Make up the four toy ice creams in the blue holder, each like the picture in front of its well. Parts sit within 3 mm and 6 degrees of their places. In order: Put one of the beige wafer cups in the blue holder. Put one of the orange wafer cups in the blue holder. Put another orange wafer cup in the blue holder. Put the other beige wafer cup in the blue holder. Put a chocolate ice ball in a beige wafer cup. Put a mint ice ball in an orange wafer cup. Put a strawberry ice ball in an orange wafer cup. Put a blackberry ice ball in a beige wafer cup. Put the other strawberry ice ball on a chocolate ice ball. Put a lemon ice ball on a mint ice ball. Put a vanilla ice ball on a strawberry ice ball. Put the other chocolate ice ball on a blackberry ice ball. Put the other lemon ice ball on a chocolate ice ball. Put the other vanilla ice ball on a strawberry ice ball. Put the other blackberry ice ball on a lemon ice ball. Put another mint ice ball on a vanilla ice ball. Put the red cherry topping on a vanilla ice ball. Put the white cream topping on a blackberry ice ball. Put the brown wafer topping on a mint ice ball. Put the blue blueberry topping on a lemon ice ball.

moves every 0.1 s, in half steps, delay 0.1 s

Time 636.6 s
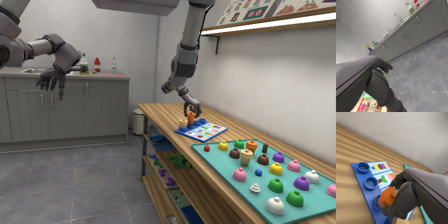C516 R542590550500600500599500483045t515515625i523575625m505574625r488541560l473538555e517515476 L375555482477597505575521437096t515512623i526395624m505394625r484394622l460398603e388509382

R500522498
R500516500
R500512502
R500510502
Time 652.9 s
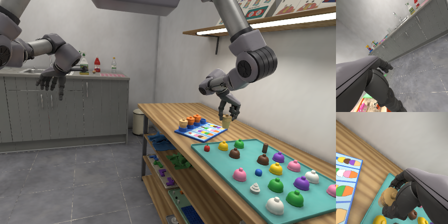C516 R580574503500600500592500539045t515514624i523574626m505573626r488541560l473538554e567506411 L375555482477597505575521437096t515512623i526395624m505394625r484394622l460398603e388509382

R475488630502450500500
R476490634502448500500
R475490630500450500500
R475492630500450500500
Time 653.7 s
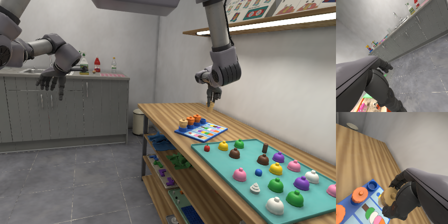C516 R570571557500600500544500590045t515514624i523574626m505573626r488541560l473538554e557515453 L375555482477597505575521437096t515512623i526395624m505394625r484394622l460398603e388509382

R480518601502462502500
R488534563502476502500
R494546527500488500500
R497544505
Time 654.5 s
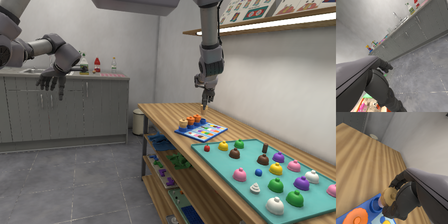C516 R566581579500600500516500599045t515514624i523574626m505573626r488541560l473538554e547511478 L375555482477597505575521437096t515512623i526395624m505394625r484394622l460398603e388509382

hold
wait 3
R500522500t499506499r500500499
R498544500
R496546503
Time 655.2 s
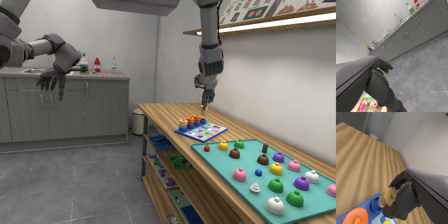C516 R566583579500600500516500599045t515514624i523574626m505573626r488541560l473538554e546510480 L375555482477597505575521437096t515512623i526395624m505394625r484394622l460398603e388509382

R500538502
R502526500
R500520498
R498518500
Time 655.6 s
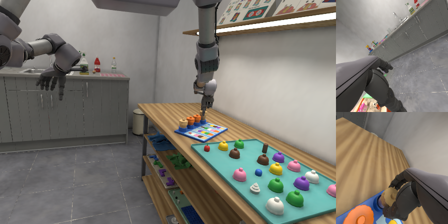C516 R566591579500600500516500599045t514514624i523573626m505573626r488541559l473538554e543508485 L375555482477597505575521437096t515512623i526395624m505394625r484394622l460398603e388509382

R500514502t501506500
R502510500
R500506500
R500504500
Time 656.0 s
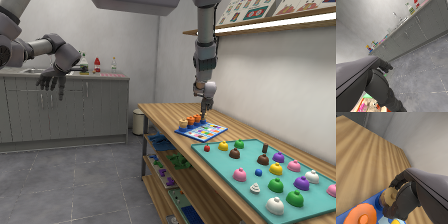C516 R566595579500600500516500599045t514514624i523574626m505573626r488541559l473538554e542506488 L375555482477597505575521437096t515512623i526395624m505394625r484394622l460398603e388509382

hold
hold
hold
Rt501504500
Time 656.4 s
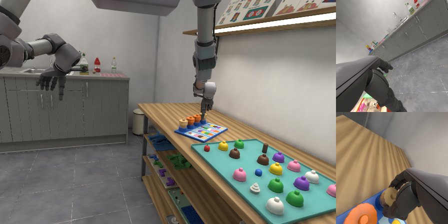C516 R566595579500600500516500599045t514514624i523574626m505573626r488541559l473538554e541506489 L375555482477597505575521437096t515512623i526395624m505394625r484394622l460398603e388509382

R500502500t500501500i500499500m500499500
R500504500t500499500i500501500m500501500
hold
R500498498t500499500i500501500m500501500
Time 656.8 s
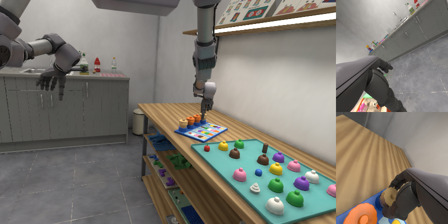C516 R566596579500600500516500599046t514513624i523574626m505574626r488541559l473538554e541505490 L375555482477597505575521437096t515512623i526395624m505394625r484394622l460398603e388509382

R500490498t500499500i500501500m500501500
R500482500t500497500i500503500m500503500
R502472500t500494500i501508500m500508500r500500502l500500502
R502454498t500492500i501511500m500512500r500499504l500499503
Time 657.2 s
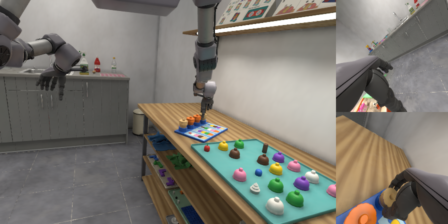C516 R566594579500600500516500599049t514512624i523575626m505575626r488541559l473538554e542507487 L375555482477597505575521437096t515512623i526395624m505394625r484394622l460398603e388509382

R502444486500502500500t501491500i501512500m500513500r500499505l500499504
R508452450500508500500t501490500i501511500m500512500
R516470412500516500500t500491500i501510499m500510499r500500502l500500502
R519486385500520502500t500495500r500500502
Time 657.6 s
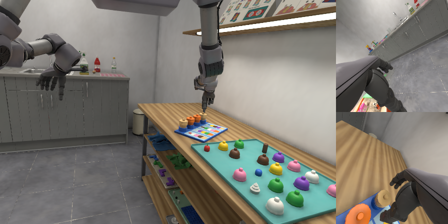C516 R566584577500600500517500598071t515502624i524588626m505589626r489540564l473537558e548512474 L375555482477597505575521437096t515512623i526395624m505394625r484394622l460398603e388509382

R520496379500522502500t500499500i500503500
R522504377500522500500t500502500
R523510372500522500500
R523514372498522502500
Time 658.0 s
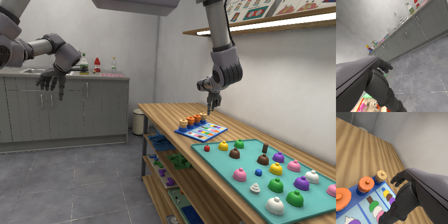C516 R571581549501600501534499594085t515496624i525597625m505597625r489540566l473538559e558515446 L375555482477597505575521437096t515512623i526395624m505394625r484394622l460398603e388509382

R523514372498522502500
R523516374500522500500
R521518375500522500500
R522520377498522500500
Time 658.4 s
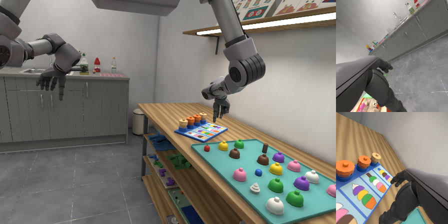C516 R575583526500600501547499588084t515498624i525596626m505597625r489540566l473538559e566510423 L375555482477597505575520437096t515512623i526395624m505394625r484394622l460398603e388509382

R522520379498522500500
R522522377500522500500
R520522377500522502500
R521522383500520502500
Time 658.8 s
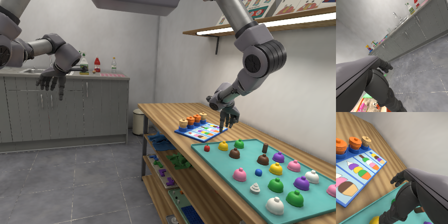C516 R580587499501600500561500579084t515498624i525596626m505597625r489540566l473538559e570500405 L375555482477597505575521437096t515512623i526395624m505394625r484394622l460398603e388509382

R519520397500518500500
R514518414498516500500
R510514438498512500500
R507510458500508500500
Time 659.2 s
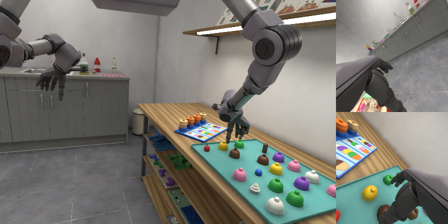C516 R584592474500600500572499569084t515498624i525596626m505597625r489540566l473538559e570492393 L375555481477597505575521437096t515512623i526395624m505394625r484394622l460398603e388509382

R504506475
R502504488
R503502495
hold
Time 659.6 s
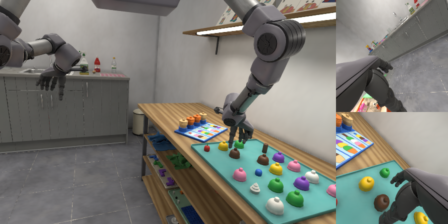C516 R585594466500600500575500566084t515498624i525596626m505597625r489540566l473538559e570490390 L375555482477597505575521437096t515512623i526395624m505394625r484394622l460398603e388509382

hold
hold
R498524502t500504500i500497500m500496500
R499546504t500507500i499494500m500492500
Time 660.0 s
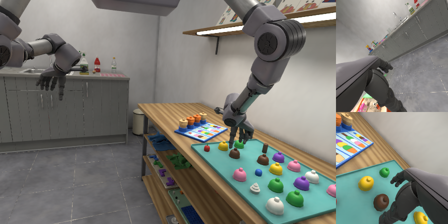C516 R585594466500600500575500566084t515498624i525596626m505597625r489540566l473538559e570490390 L375555482477597505575521437096t515512623i526395624m505394625r484394622l460398603e388509382

R496552503t500510500i499491500m500490501
R500544502t500510500i499490500m500489501
R502532500t500511500i499490500m500489500
R500518500500502500500t500511500i499490500m500489500
